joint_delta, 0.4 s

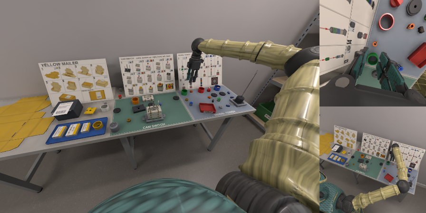R joints 132 60 47 88 -70 -86 -64, 757 -537 125, 0 1 -100, -99 12 0, 33. Torso joints 422. Base. Camera 128 -31 518, 70 -27 -66, -36 -93 0

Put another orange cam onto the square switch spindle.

R477515484514483538486500
